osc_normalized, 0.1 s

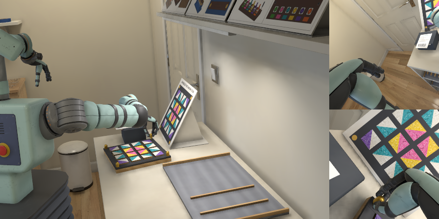R 644 -327 50, 0 0 -100, 57 -82 0, 8, tips 12 28 104, 18 48 106, 4 48 105. L 402 55 379, -1 0 -100, -100 0 1, 81, tips 13 10 103, 18 -89 104, 3 -90 105. Base. Camera -1067 -868 717, 92 25 -29, 24 -97 -8

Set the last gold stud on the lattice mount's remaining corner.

[-0.002, 0.002, -0.019, 0.000, 0.000, 0.000, 1.00, 0.000, 0.000, 0.000, 0.000, 0.000, 0.000, 0.000, 0.000, 0.000, 0.000, 0.000, 0.000, 0.000, 0.000, 0.000, -1.00, 0.000, 0.000, 0.000, 0.000, 0.000, 0.000, 0.000, 0.000, 0.000, 0.000, 0.000, 0.000]
